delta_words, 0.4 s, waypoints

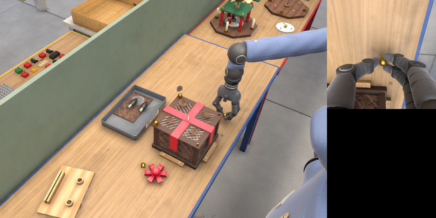R 323 1118 1057, 0 100 -1, 85 0 -53, 7, tips 0 -16 176, 15 14 177, -15 15 178. Base. Camera 1161, 2 72 70, 100 -2 0

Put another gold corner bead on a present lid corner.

R left 2 up 72 near 4 close 7t500509496i500494498m500493497 B500500500
